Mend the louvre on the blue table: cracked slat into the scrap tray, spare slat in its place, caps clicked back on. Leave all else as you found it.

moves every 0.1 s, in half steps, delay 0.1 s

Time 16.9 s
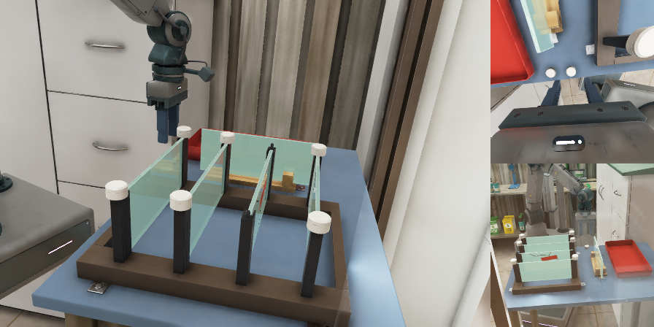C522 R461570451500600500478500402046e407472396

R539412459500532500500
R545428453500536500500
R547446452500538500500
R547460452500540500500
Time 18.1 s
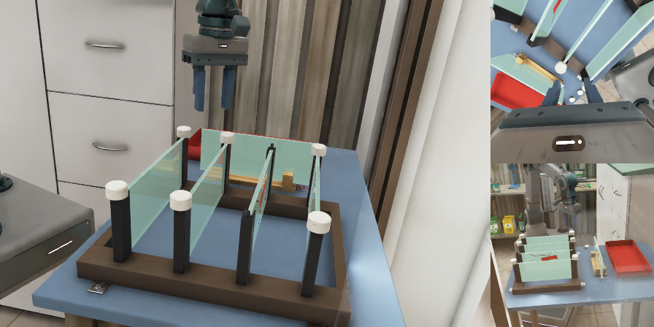C522 R488547423500600501415500447046e408471389

R547508450497540499500
R545506451500538500500
R545506451500538500500
R545508451500538500500
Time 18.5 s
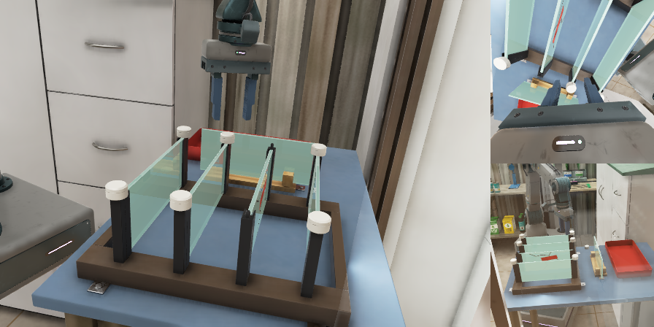C522 R497548413500600500404500472046e414473389

R545508453499538498500
R545506453499538498500
R543506454500538500500
R540506457500534500500
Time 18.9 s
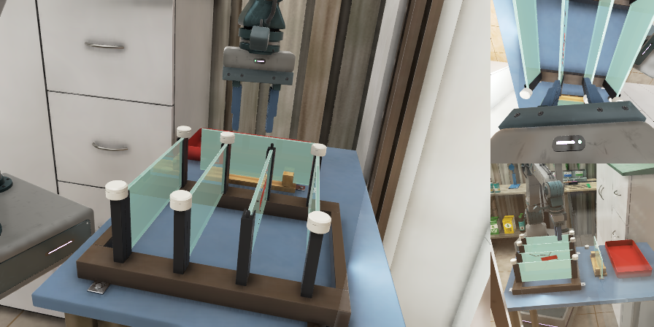C522 R507549404500600500400500499046e421476387

R530506469500526500500
R519502481500516500500
R508502491500508500500
R503500497
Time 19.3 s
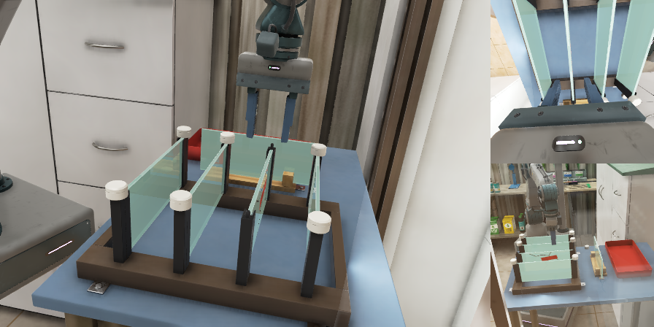C522 R512550398500600500401500516046e426479386

hold
hold
R499506492
R496516480
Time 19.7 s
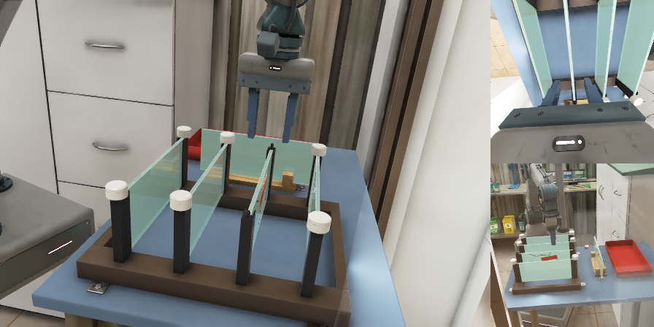C522 R513551398500600500401500516046e427479386

R494534462
R492550450499500498489
R493564454
R495566468500500500484
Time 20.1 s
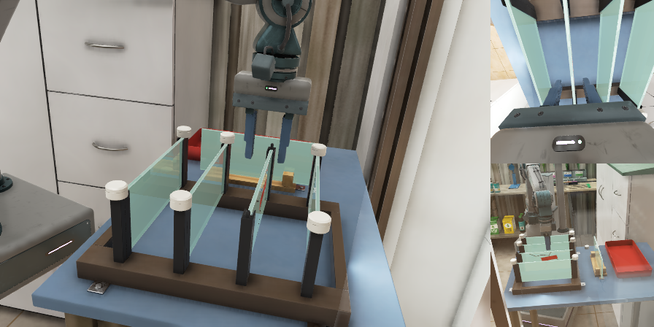C522 R511558390500600500401500516035e426479384

R497554486
R499536496
R500518500
R500506500
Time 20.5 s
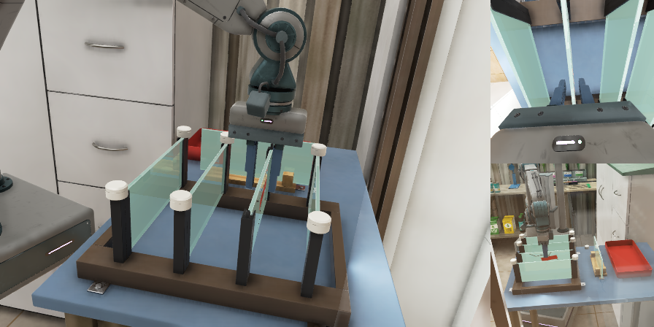C522 R511568387500600500401500516025e428480383

hold
R500498500500500500475
hold
hold
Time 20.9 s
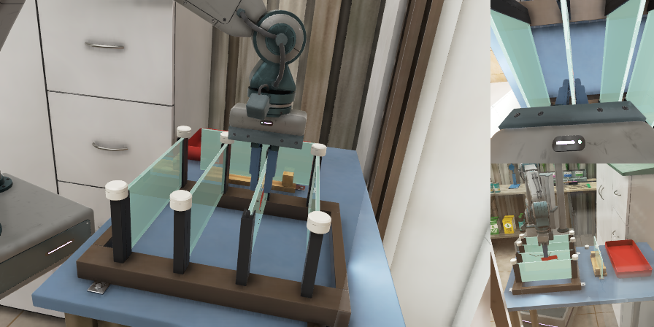C522 R511569387500600500401500516005e429480383

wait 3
R500484500
R500464500
R500430500
R500404500
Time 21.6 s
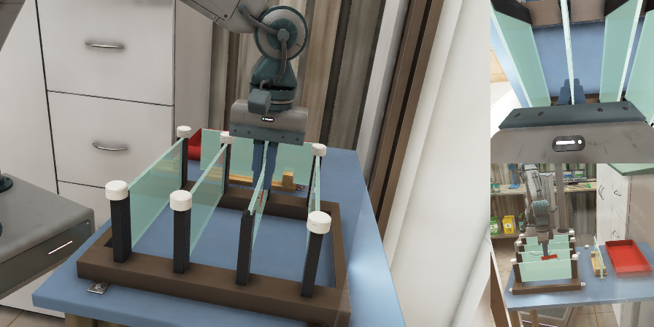C522 R511566387500600500401500516005e428480383

R500386500
R500378500
R500376506499498498500
R501380515501494497500
